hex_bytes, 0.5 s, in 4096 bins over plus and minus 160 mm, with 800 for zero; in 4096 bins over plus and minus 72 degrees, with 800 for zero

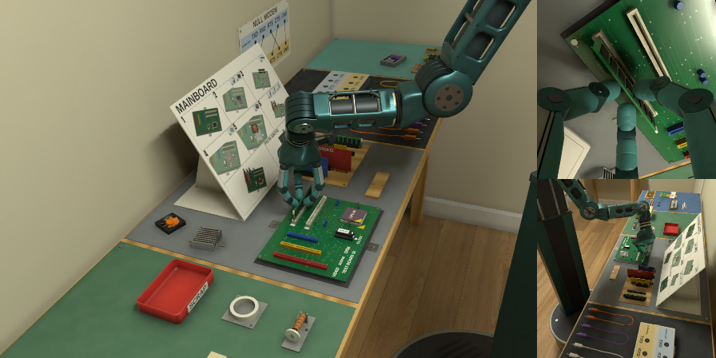R 25 681 973, -2 100 -8, 7 -8 -99, 15, tips 0 -16 152, 14 8 153, -14 8 152. Base. Camera 723, -4 54 84, 100 7 0

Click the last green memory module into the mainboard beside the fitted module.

80460E55582075DB6BC6A80078E8008648428067A282E7FF800800800
